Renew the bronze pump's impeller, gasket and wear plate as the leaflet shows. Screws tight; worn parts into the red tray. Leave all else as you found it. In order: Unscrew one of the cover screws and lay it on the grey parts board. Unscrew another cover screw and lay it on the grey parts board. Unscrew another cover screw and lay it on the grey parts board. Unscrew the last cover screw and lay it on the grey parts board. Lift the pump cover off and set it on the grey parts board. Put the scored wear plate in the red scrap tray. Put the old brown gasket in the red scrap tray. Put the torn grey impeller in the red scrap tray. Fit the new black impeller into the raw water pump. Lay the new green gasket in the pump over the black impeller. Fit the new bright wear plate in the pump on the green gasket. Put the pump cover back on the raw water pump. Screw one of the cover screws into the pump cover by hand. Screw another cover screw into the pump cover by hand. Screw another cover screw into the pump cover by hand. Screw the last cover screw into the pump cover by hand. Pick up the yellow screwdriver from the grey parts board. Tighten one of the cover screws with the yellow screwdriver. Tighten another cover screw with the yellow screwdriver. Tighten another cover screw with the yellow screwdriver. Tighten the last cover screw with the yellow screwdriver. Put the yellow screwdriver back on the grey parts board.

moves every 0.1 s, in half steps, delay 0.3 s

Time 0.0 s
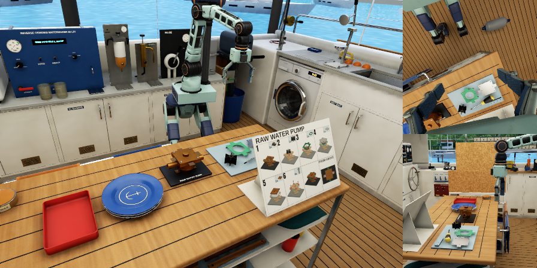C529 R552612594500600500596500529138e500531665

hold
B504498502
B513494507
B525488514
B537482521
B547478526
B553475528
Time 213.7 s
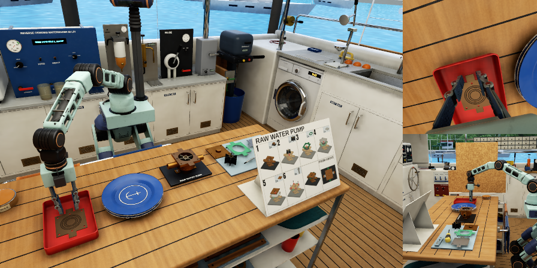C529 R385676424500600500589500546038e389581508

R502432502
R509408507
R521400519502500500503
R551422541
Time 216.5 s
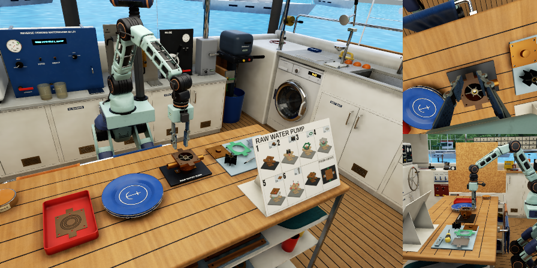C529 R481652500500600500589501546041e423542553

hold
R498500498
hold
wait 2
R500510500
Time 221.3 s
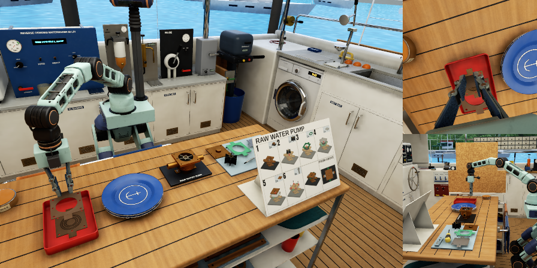C529 R385661424500600501589500546023e389577510

R500542500
R500528500
R500512500
hold
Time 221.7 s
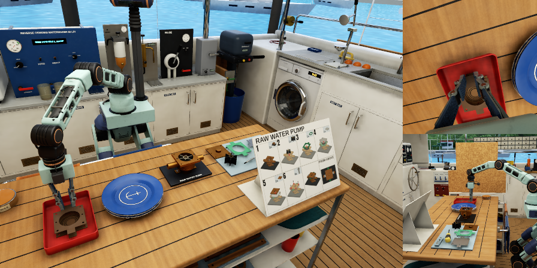C529 R385675424500600500589500546023e389581508

hold
R500502500500500500515
hold
hold
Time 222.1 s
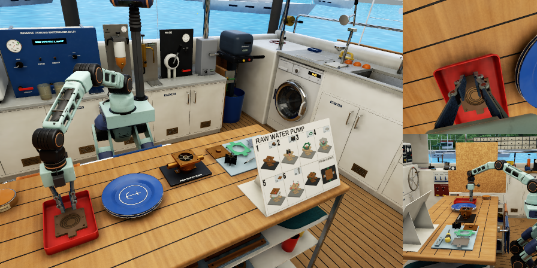C529 R385676424500600500589500546023e389581508

hold
R500494500
R500482500
R500460500
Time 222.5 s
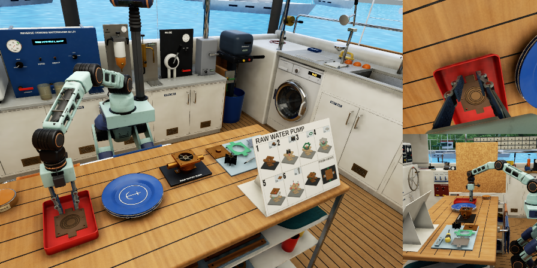C529 R385676424500600500589500546038e389581508

R500436500
R504414504500496500500
R512396507502490502500
R535402522508474505494
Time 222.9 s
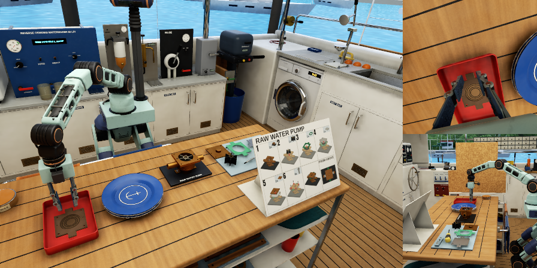C529 R385668424500600500589500546038e389578510

R569436540515448509500
R596470552517430515500
R606488559515422519500
R608496561513422521500e562462532
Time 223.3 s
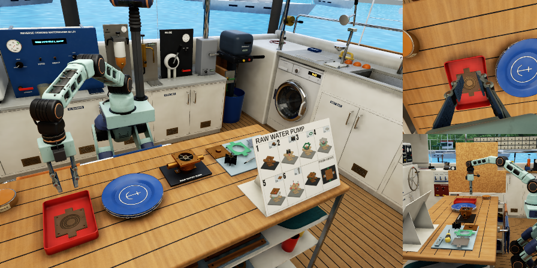C529 R392649429496600504577500564032e394571513

R606500561512424523500e560464536
R608500561508424524500e563462544
R608498561503424522500
R606498563499424522500
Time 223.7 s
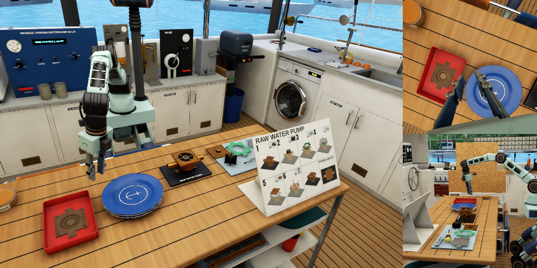C529 R415647441477597506529501596032e407563520

R604498561497428522500
R604500563493428522500
R604500563491428521500
R607498567489426519500
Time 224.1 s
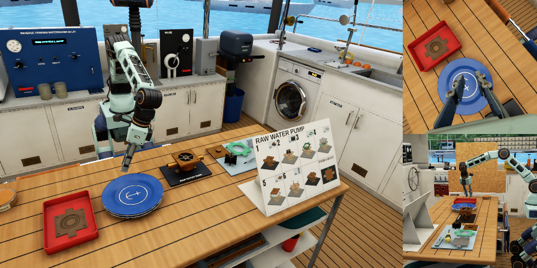C529 R438647455462592489473501596032e420554532

R605498569487426515500
R603500569483426513500
R603500569481426511500
R599502568481428509500
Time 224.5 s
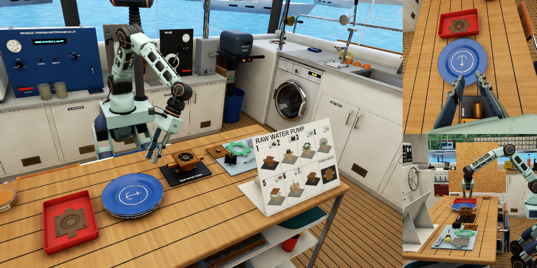C529 R461647469463584459426500567032e427547547

R588502562480434505500
R567514550486448503500
R540532529492470501500
R517534511498486500500
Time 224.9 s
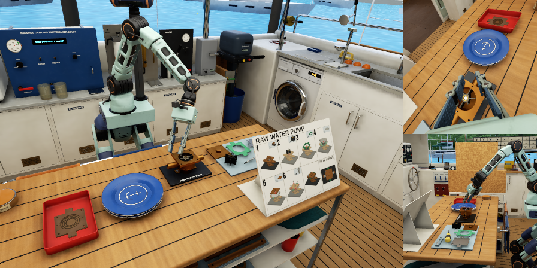C529 R482647484487573433402500519032e429541559

hold
hold
R498500498
hold
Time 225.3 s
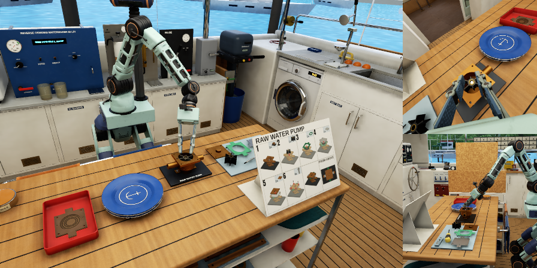C529 R488653488497571429400500504032e431542560

R500506500
R502514500500498500500
R502522498
R500522498
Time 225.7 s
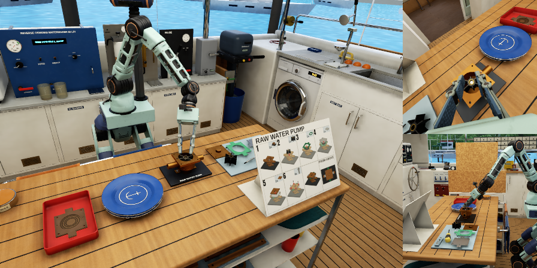C529 R487653488497571429400500504032e431542560

R500516500
hold
R500502500
hold
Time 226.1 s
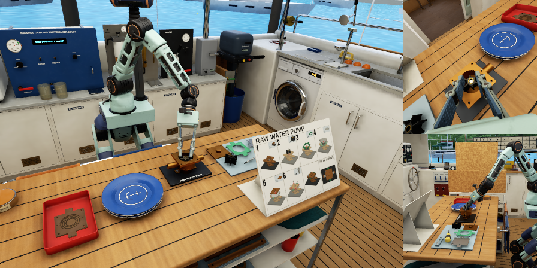C529 R488657487497571429400500503032e433544559

R500500500500500500489
hold
hold
hold
R500502500500500500496
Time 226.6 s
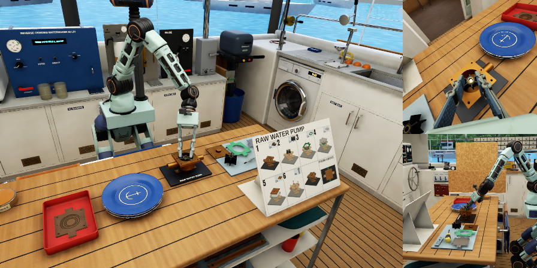C529 R488658487497571429400500503025e433544559

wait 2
R500482500
R500460500
R498448500
R498446498
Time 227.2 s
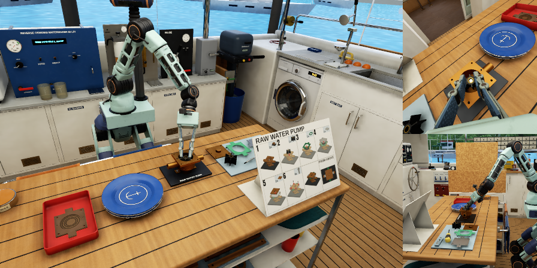C529 R488656487497571429400500503023e433543559

R485442489498506500500
R468440474498512500500
R439460450500522500500
R415486427500530500500
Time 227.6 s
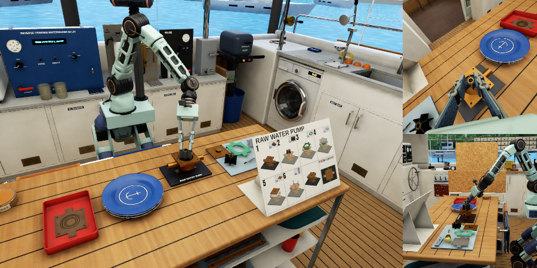C529 R486645487497571429400500505023e427539563

R400500418500534500500
R401502420500534500500
R400500418500536500500
R402500418498536500500
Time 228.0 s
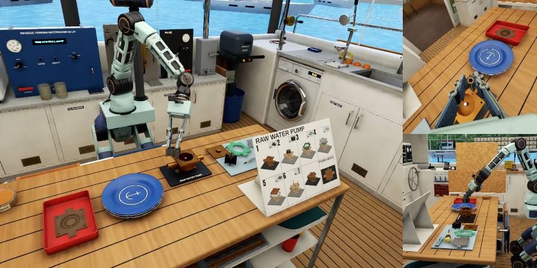C529 R470640473483571432403500525023e423538560

R401500420498534500500e493520452
R401500420498534500500
R403498420500534500500
R402498418500534500500
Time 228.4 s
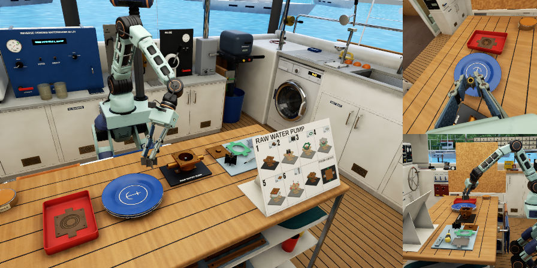C529 R448640455465571439413500550023e422542551

R398500418498534500500
R401500420498534502500
R401500420498534502500
R400500418498534500500
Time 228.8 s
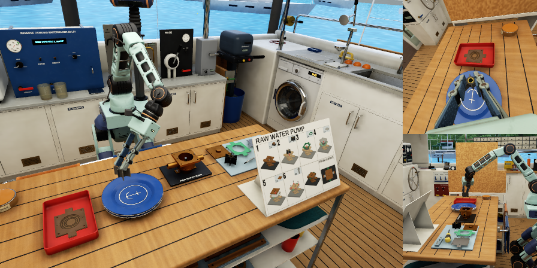C529 R427640438451571450429500570023e420549539

R403500420498534500500
R407506424498532500500
R424536439498524500500
R447564457498516502500
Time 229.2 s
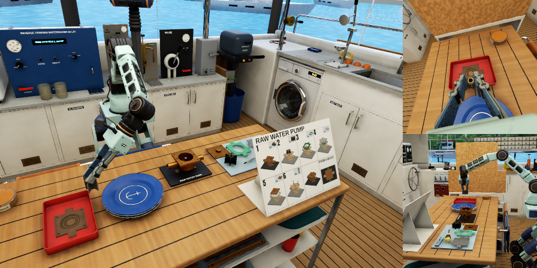C529 R405640421439571465450500587023e418563523

R476580477496508502500
R495584490
R502576500
R502564500
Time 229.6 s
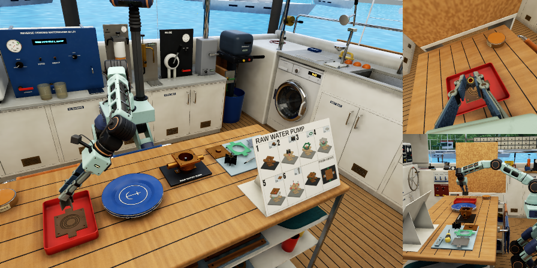C529 R393652411434571474463500593023e416580511

R502544500
R502528500
R502512500
hold
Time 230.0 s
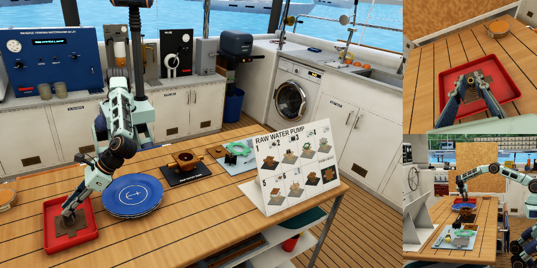C529 R393666411434570473463500593023e418586509

hold
R500500500502500500510
hold
R500502500500500500500
hold
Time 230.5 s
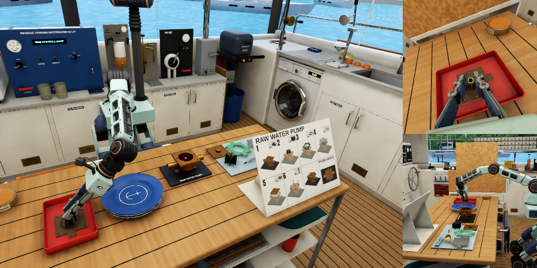C529 R393667411434570473462500593023e418587509

R500496500
R500478500
R500456502
R500430500
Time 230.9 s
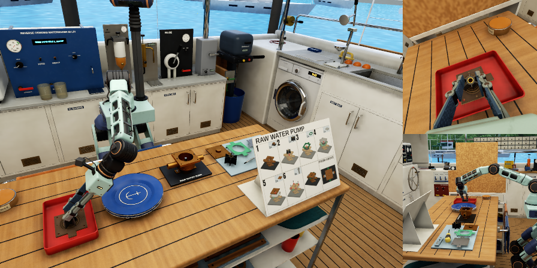C529 R393667411434571473462500593034e418587509

R500414500
R500422500
R498442502
R498470500
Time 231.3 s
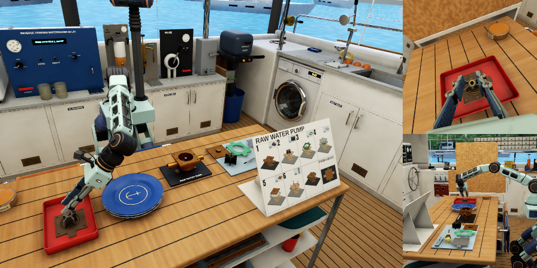C529 R394656411435571473462500593034e417581511

hold
hold
R500500500
hold
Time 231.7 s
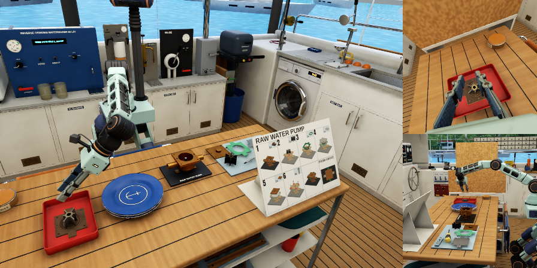C529 R393646411435571473462500593034e416578513

B500502500
B500505500
B501509500
B501512500
B501515500
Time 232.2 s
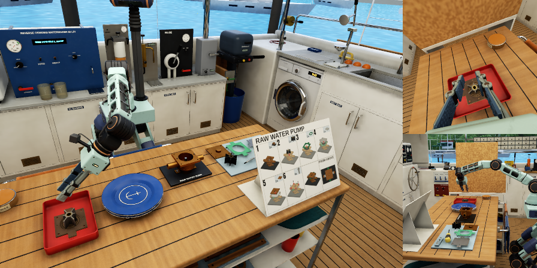C529 R394646411434571473462500593034e417578513

B501518500
B502521500
B502524500
B502527500
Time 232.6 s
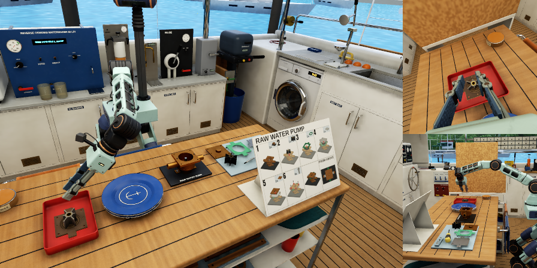C529 R399646413434571473462500593034e423578516

B502529500
B502531500
B503533500
B503535500
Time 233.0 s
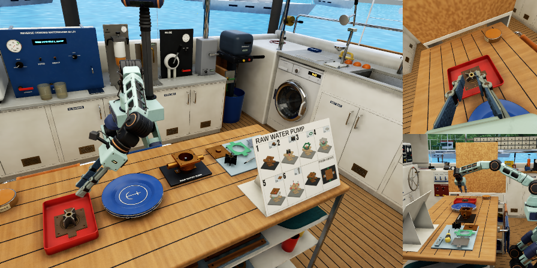C529 R409646418434571473462500593034e434578520

B503537500
B503538500
B503539500
B503538500
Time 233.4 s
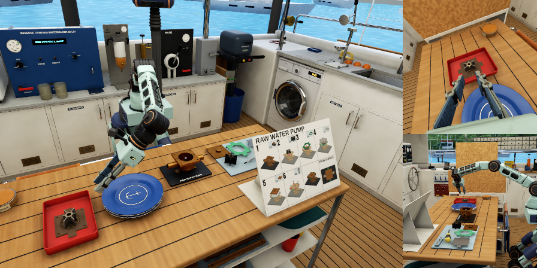C529 R423646423434571473462500593034e447578526

B503539500
B503540500
B502539500
B502538500
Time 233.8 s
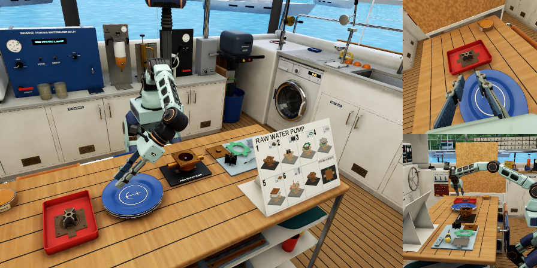C529 R438646430434571473462500593034e463578533

B503537500
B503535500
B503534500
B502533500
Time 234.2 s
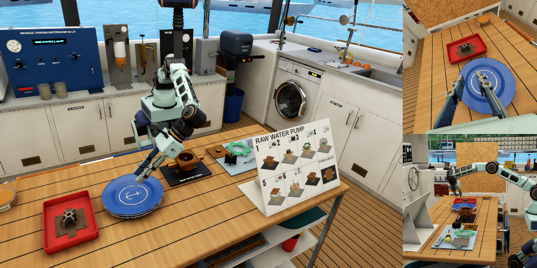C529 R453646437434571473462500593034e478578539

B502531501
B502528501
B502525500
B502522499
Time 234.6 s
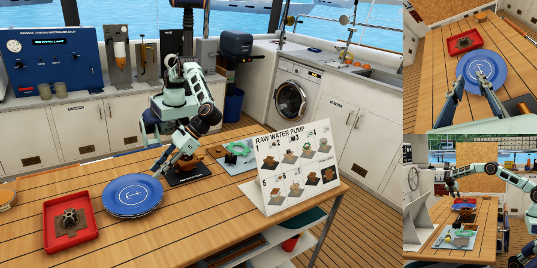C529 R467646443434571473462500593034e491578545

B502519500
B501516500
B501513500
B501510500
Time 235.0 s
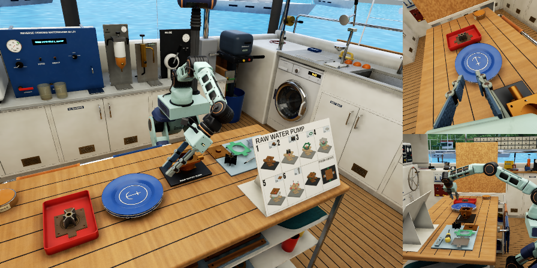C529 R477646447434571473462500593034e500578549

B500507500
hold
hold
hold
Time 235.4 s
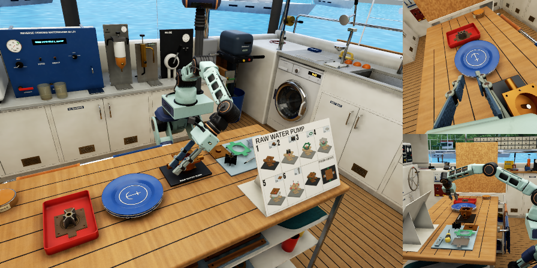C529 R482646449434571473462500593034e505578551

hold
hold
hold
hold
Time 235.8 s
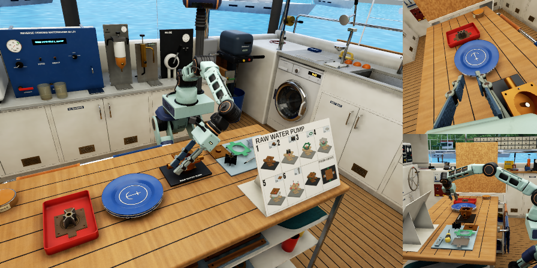C529 R482646449434571473462500593034e505578551

R513482511
R528468526
R555480551500502500500
R577508571
R587522580
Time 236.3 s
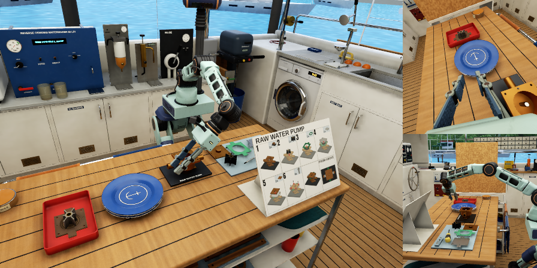C529 R483643451434571473462500593034e506575553

R588522584500502500500
R588522582502504500500
R587522580502504500500
R590522582502504500500
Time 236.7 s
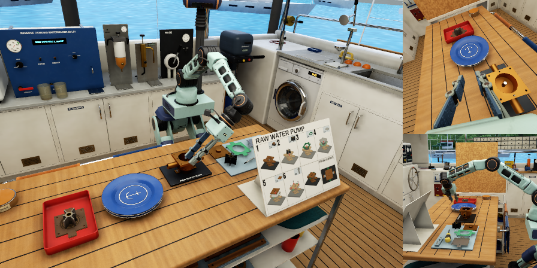C529 R500644466434570473463501593034e514566562

R588522582502504500500
R587522580
R587522580502504500500
R583526579
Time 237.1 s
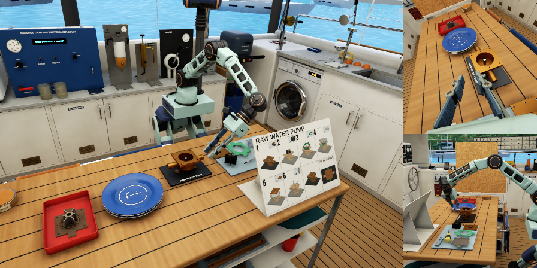C529 R519649484434570475465501594034e523563569

R575532569
R551542551
R526544524
R506530506502502498500
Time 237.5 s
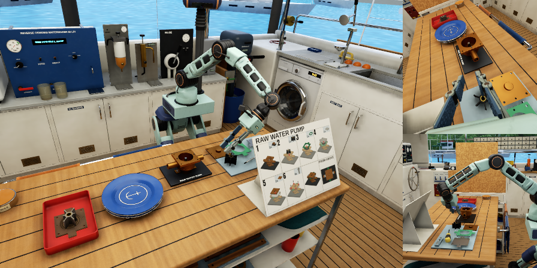C529 R537654501433570476466500594034e531565575

hold
hold
R500500500500500500500
R500502500
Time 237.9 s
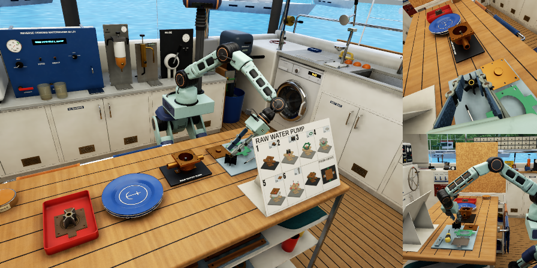C529 R542661506433571477467500595034e534568575

R500510498
R500520498
R500526498
R500524500
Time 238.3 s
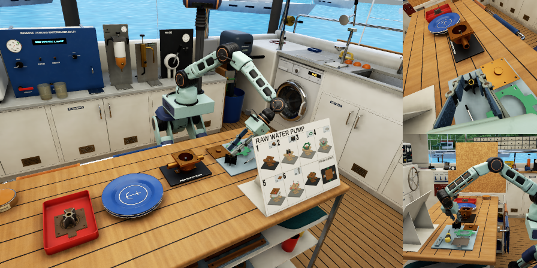C529 R542662506433571477467500595034e534568575

R500514500
hold
hold
R500500500500500500489
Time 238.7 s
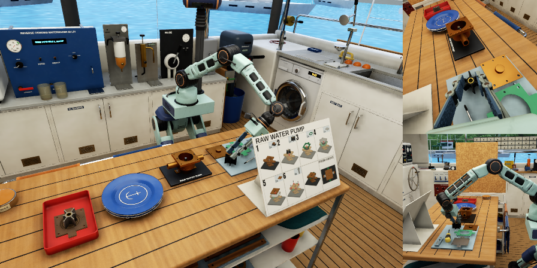C529 R542667506433571477467500595034e536571573

hold
hold
hold
hold
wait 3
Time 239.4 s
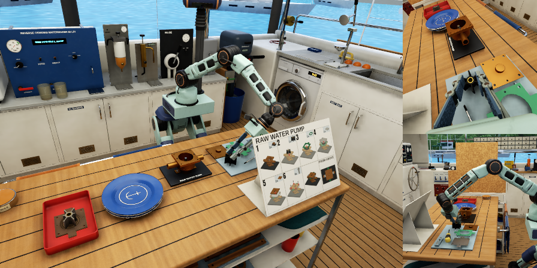C529 R542667505433571477467500595029e535571573

R500502500500500500497
hold
hold
R500494500
R500486500
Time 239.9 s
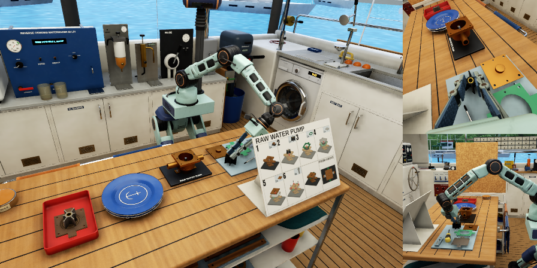C529 R542667505433570477467500595023e536571574

R500480500
R500482500
R500490500
hold
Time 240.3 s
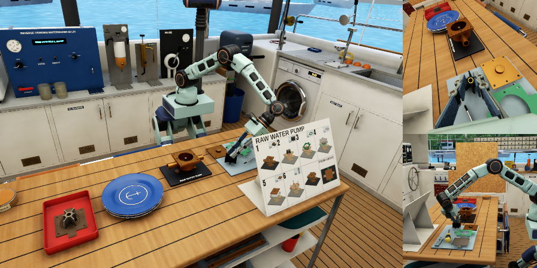C529 R542664505433571477467500595023e535569574

hold
R500486500
R500472500
R500448500
